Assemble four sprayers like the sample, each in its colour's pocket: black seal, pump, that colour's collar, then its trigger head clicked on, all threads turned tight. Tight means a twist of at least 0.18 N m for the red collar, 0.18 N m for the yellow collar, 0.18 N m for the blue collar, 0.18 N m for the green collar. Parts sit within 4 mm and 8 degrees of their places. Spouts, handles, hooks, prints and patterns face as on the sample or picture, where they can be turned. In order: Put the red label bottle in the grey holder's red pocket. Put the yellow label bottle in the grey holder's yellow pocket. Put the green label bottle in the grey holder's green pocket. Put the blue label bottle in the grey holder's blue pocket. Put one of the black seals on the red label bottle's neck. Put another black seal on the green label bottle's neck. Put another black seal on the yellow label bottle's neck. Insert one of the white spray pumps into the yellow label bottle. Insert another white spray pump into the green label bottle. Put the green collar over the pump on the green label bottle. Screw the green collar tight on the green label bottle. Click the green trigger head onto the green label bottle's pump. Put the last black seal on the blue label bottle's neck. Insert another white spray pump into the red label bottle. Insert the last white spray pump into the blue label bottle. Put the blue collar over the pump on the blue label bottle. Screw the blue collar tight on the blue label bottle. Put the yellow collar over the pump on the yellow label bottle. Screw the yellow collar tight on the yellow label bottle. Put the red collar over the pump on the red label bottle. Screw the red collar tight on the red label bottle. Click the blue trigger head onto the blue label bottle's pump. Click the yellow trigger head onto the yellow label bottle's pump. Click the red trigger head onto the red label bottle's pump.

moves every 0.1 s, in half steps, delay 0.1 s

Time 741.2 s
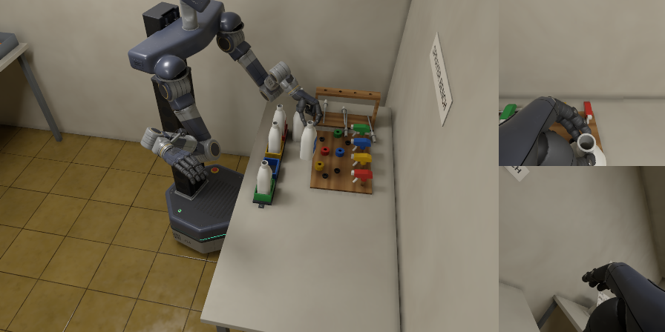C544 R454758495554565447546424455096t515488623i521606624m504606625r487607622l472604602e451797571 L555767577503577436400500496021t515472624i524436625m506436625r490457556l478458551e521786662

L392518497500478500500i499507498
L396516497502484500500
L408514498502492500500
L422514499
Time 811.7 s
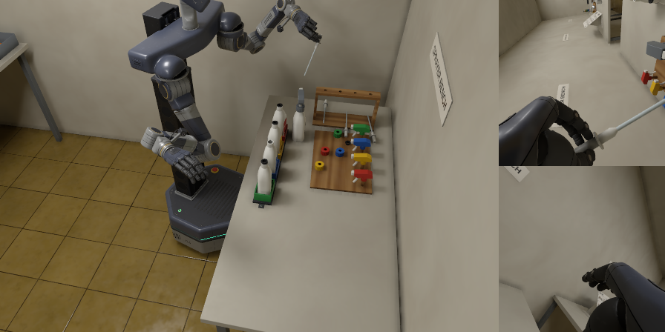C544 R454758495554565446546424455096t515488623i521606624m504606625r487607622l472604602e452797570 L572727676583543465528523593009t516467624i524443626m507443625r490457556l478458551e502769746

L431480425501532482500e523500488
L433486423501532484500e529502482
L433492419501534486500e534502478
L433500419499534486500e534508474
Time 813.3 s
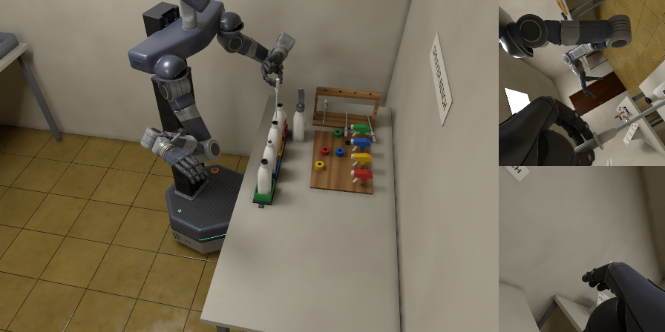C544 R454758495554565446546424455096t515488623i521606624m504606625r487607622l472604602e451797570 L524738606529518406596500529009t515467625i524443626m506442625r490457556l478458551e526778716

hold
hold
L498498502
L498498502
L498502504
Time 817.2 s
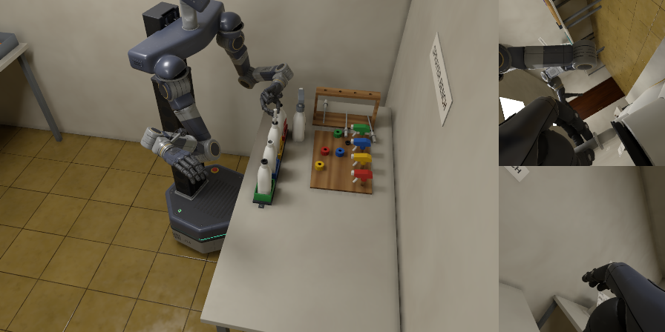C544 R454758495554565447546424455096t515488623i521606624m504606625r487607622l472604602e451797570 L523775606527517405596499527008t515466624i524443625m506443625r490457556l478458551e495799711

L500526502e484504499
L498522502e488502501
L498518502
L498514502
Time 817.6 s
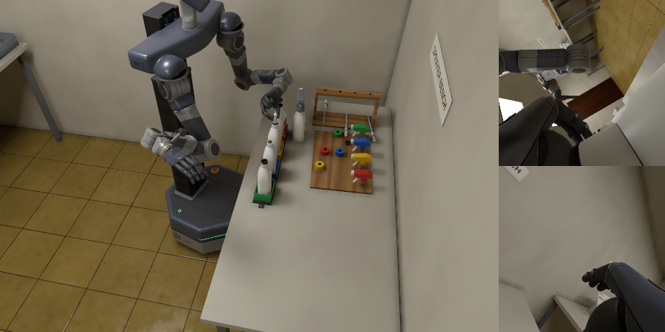C544 R454758495554565447546424455096t515488623i521606624m504606625r487607622l472604602e451796571 L523781606527517405596499527008t515466624i524443625m506443625r490457556l478458551e490801710

L498510502
L500510502
L500510502
hold
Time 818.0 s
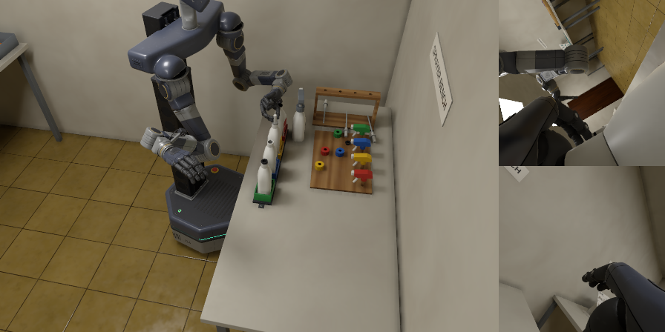C544 R454758495554565446546424455096t515488623i521606624m504606625r487607622l472604602e451796571 L523782606527517405596499527008t513466624i523444625m506443625r490457556l478458551e488801710

hold
L500504502t504488497i499505498m500506498
L500502502t501496499i500502499m500502499
Lt500501500i500499500m500499500
L500500504t500502500i500498500m500497500
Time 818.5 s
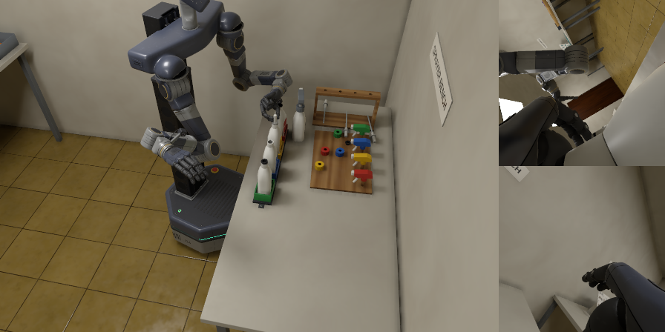C544 R454758495554565447546424455096t515488623i521606624m504606625r487607622l472604602e451797571 L523782606527517405596499527009t512468624i523444625m506443626r490457556l478458551e488801710

L497496512t501503500i500496500m500496500
L496490522500498502500t501504500i500495500m500496500
L498482528499496508500t501506500i500489500m500492500r500502503l501502503
L502476528499492516500t502504500i500492500r500501503l501503504
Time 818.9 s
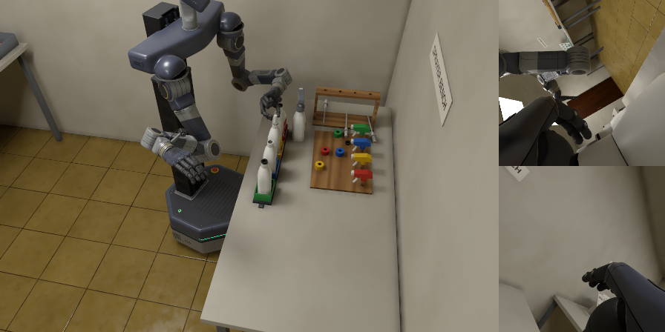C544 R454758495554565447546424455096t515488623i521606624m504606625r487607622l472604602e452797571 L523781609528518406596500528017t513471624i523439625m506438625r490457556l478458551e486802710

L510466529499490520500r500502507l500501504
L516458531498488524500r500500504l500501502
L520450533500486528500r500500504l500500502
L522444534498484530500r500500502e515490521
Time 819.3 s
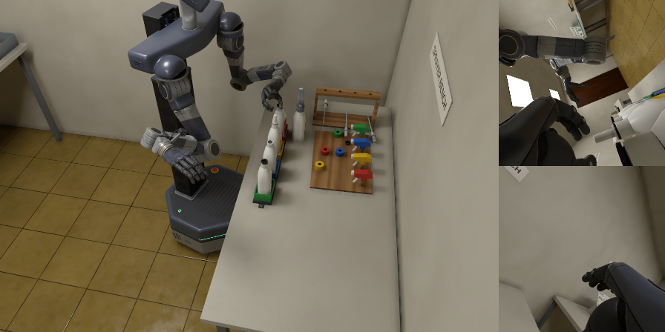C544 R454758495554565446546424455096t515488623i521606624m504606625r487607622l472604602e451796570 L526773615532522408592516536027t515474624i523432625m506432626r490459562l478460555e484802711

L524442534498484532500r500500502l500500502
L528442536498482532500r500500502
L529446538498482532500l500500502
L533454540498482534500r500501501
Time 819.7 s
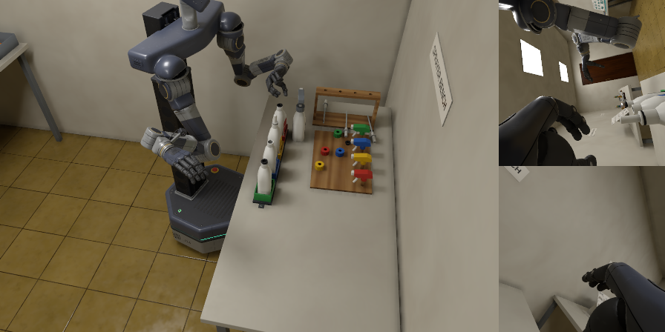C544 R454758495554565446546424455096t515488623i521606624m504606625r487607622l472604602e451797570 L532761623537530412580538547027t515475624i523432625m506432626r490459565l478460558e488799716

L539468547498482534500r500501501l501500501e506486526
L542480553498482532500l501500501e496488524
L544490555498482532500e491492517
L544498555498482532500l500501501e491492515
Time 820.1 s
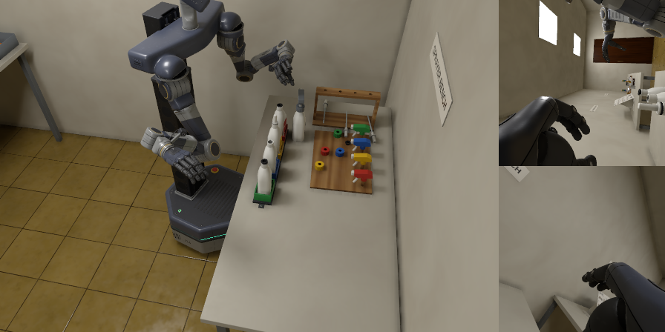C544 R454758495554565447546424455096t515488623i521606624m504606625r487607622l472604602e451796570 L540755632540538417563555555027t515475624i523432625m506432626r490460566l479460559e489796722

L544502555498482532500e491496509
L544506553498482532500e495504492
L544508553500482532500e499510480
L544510553500482532500e504510478
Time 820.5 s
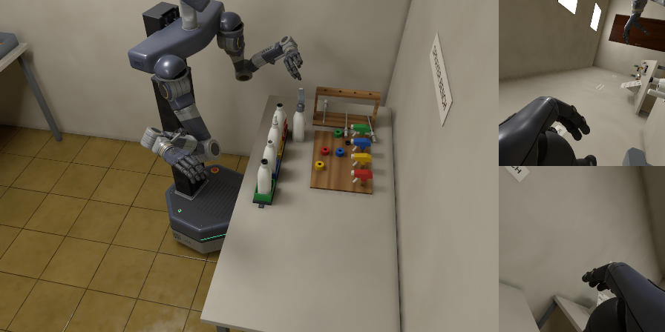C544 R454758495554565446546424455096t515488623i521606624m504606625r487607622l472604602e451796570 L551756646540548422536570561027t515475624i523432625m506432626r490460566l478461560e487796723

L544512553500482532500e505506486
L544514553500482532500e508502495
L542516553498482532500e508500499
L542518553500482532500e507494509
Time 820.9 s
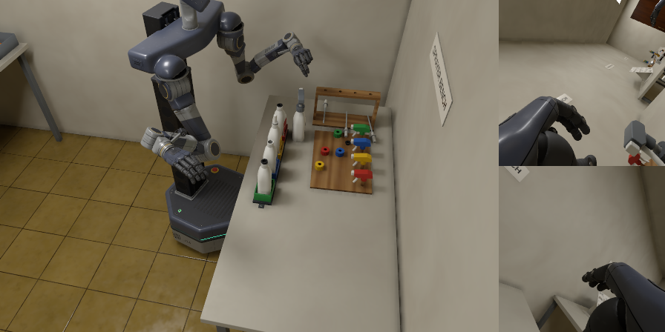C544 R454758495554565447546424455096t515488623i521606624m504606625r487607622l472604602e451796571 L561760658537557427509576564027t515475624i523432625m506432626r490460566l478461560e489797720

L542520553500482532500e507488519
L543520551500482532500
L543522551500482532500
L543526551500482532500
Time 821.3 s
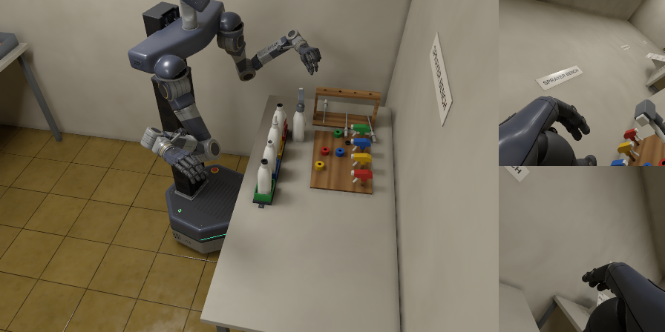C544 R454758495554565446546424455096t515488623i521606624m504606625r487607622l472604602e451796571 L571765670531565431481576563027t515475624i523432625m506432626r490460566l478461560e490795723

L541528549500480532500
L539530547500480532500
L539534547500482532500e508482523
L539538545500482532500e508480525
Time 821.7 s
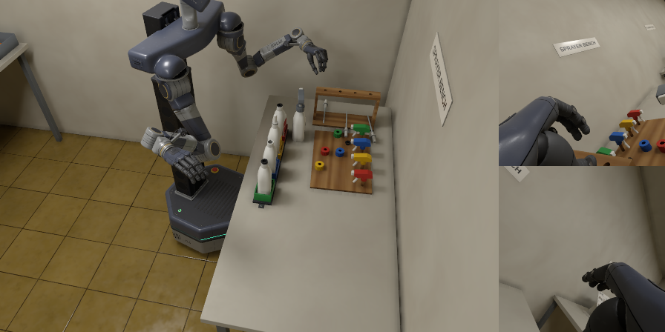C544 R454758495554565446546424455096t515488623i521606624m504606625r487607622l472604602e451796571 L580772681523571434454568557027t515475624i523432625m506432626r490460566l478461560e492792727

L537540543500482532500
L533544540500482532500
L531550538500482530500
L528552536500482530500
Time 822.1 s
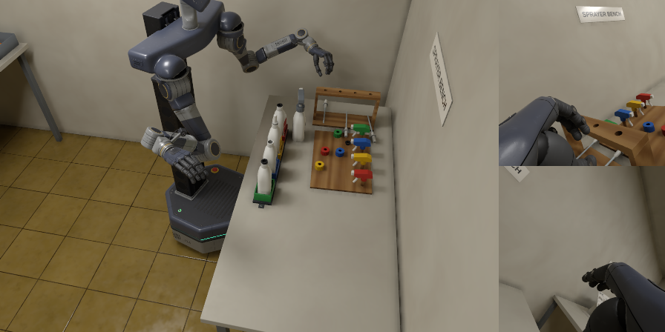C544 R454758495554565446546424455096t515488623i521606624m504606625r487607622l472604602e451796571 L588782691513576436431554549027t515475624i523432625m506432626r490460566l478461560e494788731

L526554532500482532500
L524558528502480532500e509488511
L520562523502482532500e509488509
L517562521500482532500e510492505
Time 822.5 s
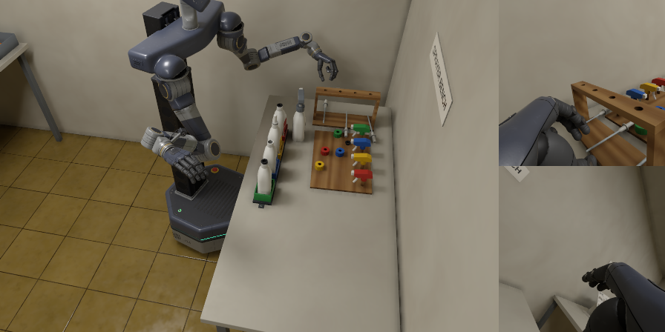C544 R454758495554565446546424455096t515488623i521606624m504606625r487607622l472604602e451796571 L594795698503577437414534538027t515475624i523432625m506432626r490460566l478461560e497786733

L513564517500482532500
L509564513500482530500
L506556506500484526500
L504548504500486522500
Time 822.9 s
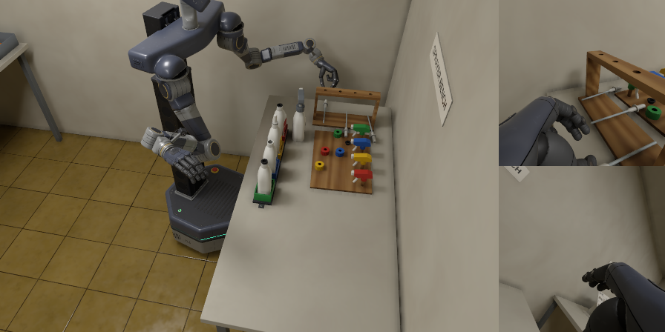C544 R454758495554565446546424455096t515488623i521606624m504606625r487607622l472604602e451797571 L596809701493576436404512525027t515475624i523432625m506432626r490460566l478461560e499785733

L502538504501490518500
L500528502501494512500
L498512500502496506500
L498502500
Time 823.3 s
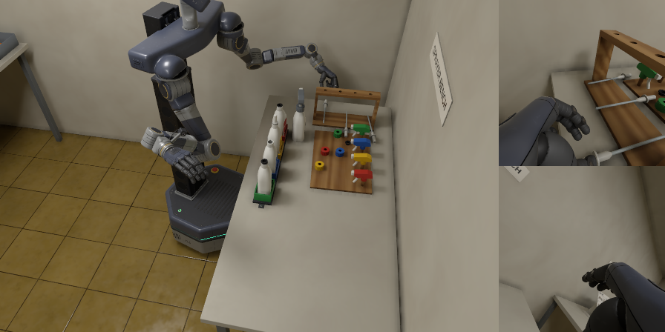C544 R454758495554565446546424455096t515488623i521606624m504606625r487607622l472604602e451796570 L597817702488575435402500519027t515475624i523432625m506432626r490460566l478461560e501785733

hold
hold
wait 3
L498496498
hold
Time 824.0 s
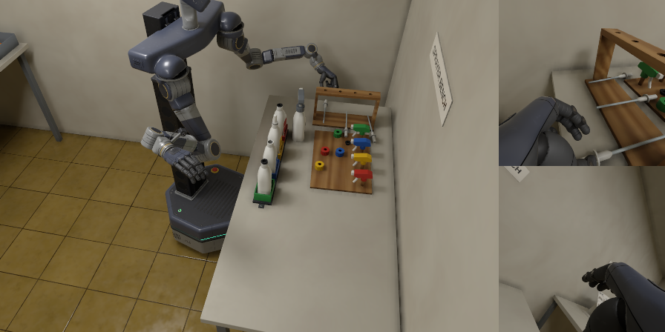C544 R454758495554565446546424455096t515488623i521606624m504606625r487607622l472604602e451796571 L597817702488575435402500518027t515475624i523432625m506432626r490460566l478461560e501785732

hold
hold
L496512500498500500500
L496526500498502500500
L496534500498502500500e502502496
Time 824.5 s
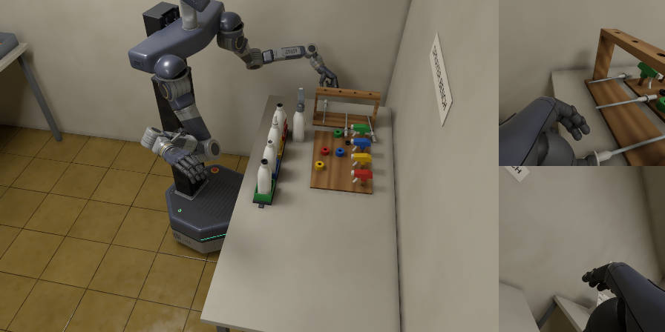C544 R454758495554565446546424455096t515488623i521606624m504606625r487607622l472604602e451796571 L597818701488575435402500518027t515475624i523432625m506432626r490460566l478461560e501785732

L496538500
L498538500
L498532498
L498524500
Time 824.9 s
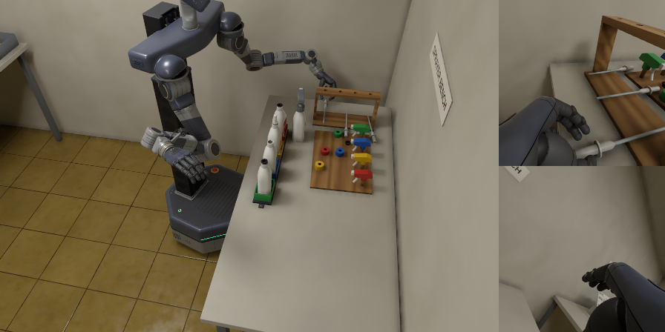C544 R454758495554565446546424455096t515488623i521606624m504606625r487607622l472604602e451796571 L596826701487574434402500519027t515475624i523432625m506432626r490460566l478461560e501786730

L498516502
L498508500
hold
Lm501500500
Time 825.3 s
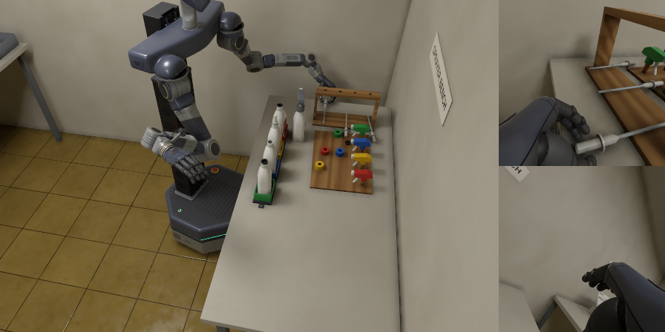C544 R454758495554565446546424455096t515488623i521606624m504606625r487607622l472604602e451796571 L596830701487574434402500519027t515475624i523432625m506432625r490460566l478461560e502787729

L498500500
Lt500496500i500503500m500504500
Lt500495500m500505500
Lt500495500i500504500m500505500
Lt500495500i500504500m500505500
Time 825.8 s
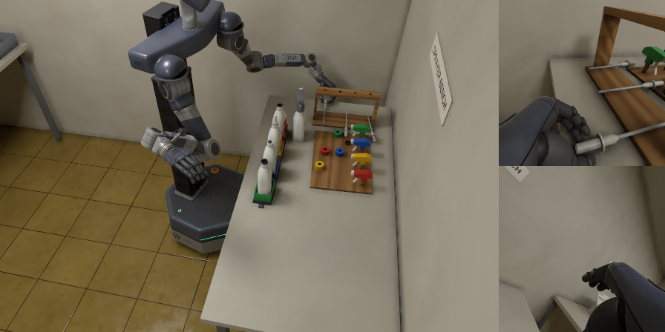C544 R454758495554565446546424455096t515488623i521606624m504606625r487607622l472604602e451796571 L596831701487574434402500519020t515471624i523435625m507436625r490460566l478461560e502787729

Lt500496500m500505500
Lt500496500i500504500m500505500
Lt500496500i500504500m500505500
Lt500501500m500501500
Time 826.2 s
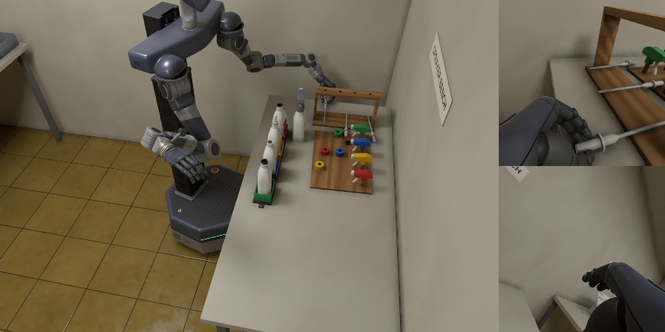C544 R454758495554565446546424455096t515488623i521606624m504606625r487607622l472604602e451796571 L596831701487574434402500519012t515467625i523439625m507441626r490460566l478461560e502787729

Li500504500
Lt500500499i500504500
Li500504500
Lt500498500i500499500m499501500
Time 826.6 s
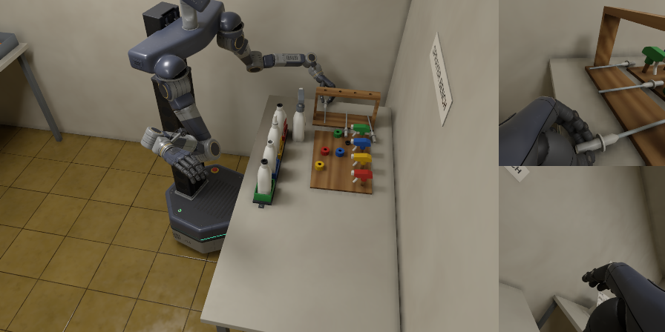C544 R454758495554565446546424455096t515488623i521606624m504606625r487607622l472604602e451796571 L596831701487574434402500519011t515468625i523443625m507441626r490460566l478461560e502787729

Lt501493499i500501500m499504499r500500499l501500499
Lt501489498i499503499m499505498r500500497l501500497
Lt501491497
Lt500491497i499505498m500507497r500500497l501500497
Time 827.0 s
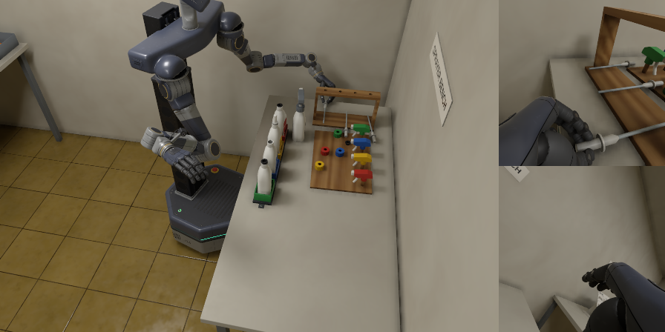C544 R454758495554565446546424455096t515488623i521606624m504606625r487607622l472604602e451796571 L596830701487574434402500519008t515466624i523443626m506441626r490460564l479461558e502787729

Lr500500497l501499497
Lr500500497
Lt500494498i500503499m499504498r500500497l500500498
L498498500r500499497l500499498
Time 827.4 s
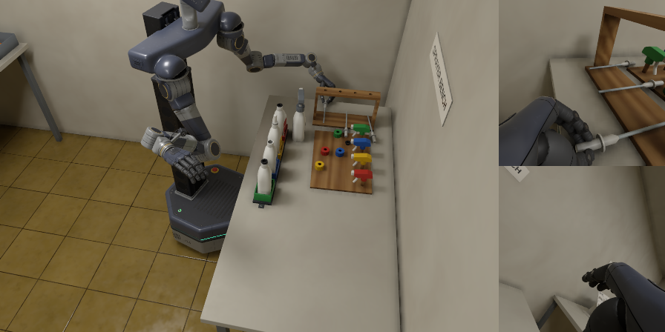C544 R454758495554565446546424455096t515488623i521606624m504606625r487607622l472604602e451796571 L596831701487574434402500519008t515466624i523444625m507442625r490460561l480460555e502787729

L500490504
L499480510m500504499l500499499
L501470514502500496500
L501462516507500492500
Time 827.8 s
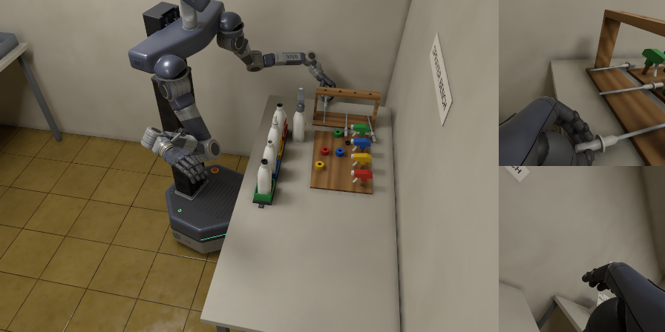C544 R454758495554565446546424455096t515488623i521606624m504606625r487607622l472604602e451796571 L596828703488575435402500519008t515467624i524445625m506442625r491459558l479459553e502786730

L501452520513500489500
L502444524515500487500e486486523
L502436526517500485500
L502428530519500481500
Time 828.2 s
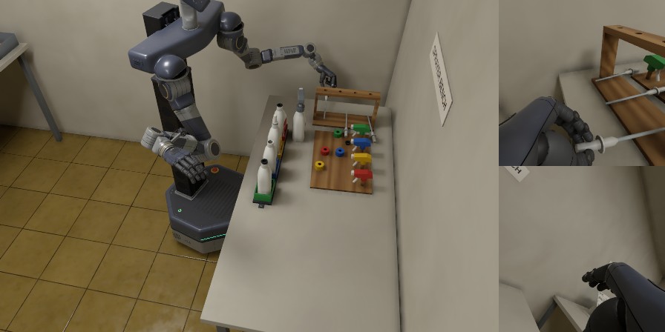C544 R454758495554565446546424455096t515488623i521606624m504606625r487607622l472604602e451796571 L597819707493581441402506519007t515466624i524445625m506442626r490459558l479459553e499785733

L502418532521502479500
L504408536526502478500e492474530
L502400534526502476500e494468534
L500396530526504476500e496466530
